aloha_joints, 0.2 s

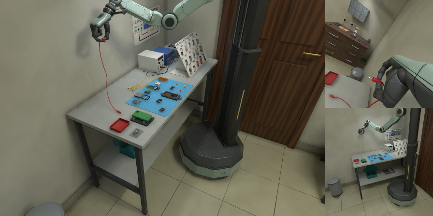R joints 7 48 70 32 -83 -37, 833 43 1230, 11 13 -99, 78 60 17, 0, tips 23 45 128, 28 68 130, 8 54 76, -14 52 67. Torso joints 837. Base. Camera 706 1368 1668, -14 -80 -59, -98 18 -1
[0.117, 0.842, 1.216, 0.560, -1.450, -0.651, 0.00, 0.023, 0.045, 0.128, 0.028, 0.068, 0.130, 0.008, 0.054, 0.076, -0.014, 0.052, 0.067, 0.837, 0.000, 0.000, 0.000]

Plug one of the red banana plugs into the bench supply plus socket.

[0.118, 0.841, 1.330, 0.424, -1.398, -0.464, 0.00, 0.025, 0.061, 0.118, 0.027, 0.051, 0.120, 0.008, 0.054, 0.076, -0.014, 0.052, 0.067, 0.837, 0.000, 0.000, 0.000]
